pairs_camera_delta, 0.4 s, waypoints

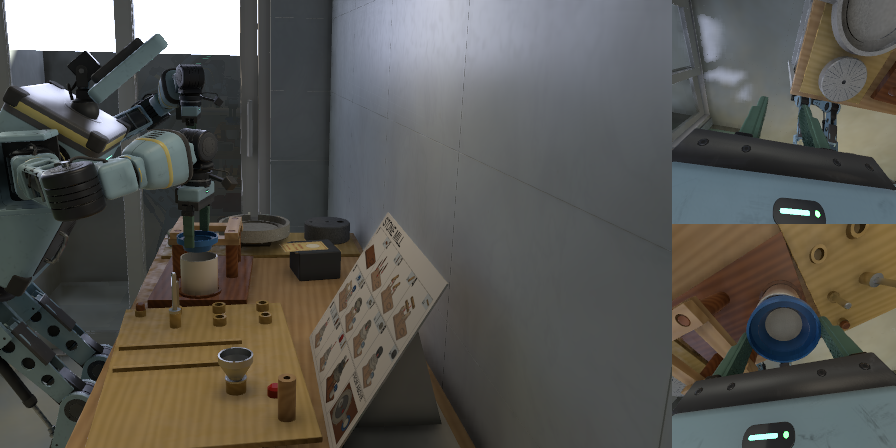R -315 29 1508, -4 97 24, -13 24 -96, 90. L -450 -249 2081, -3 97 26, 10 26 -96, 44. Base. Camera 1358, 3 -97 -24

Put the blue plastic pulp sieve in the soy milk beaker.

R: position x=+3 y=+9 z=+8 rotation rx=+0.1 ry=+0.1 rz=-0.2 grip=-10 | L: position x=+0 y=+0 z=+0 | base forward=+0 left=+0 turn_left=+0.0
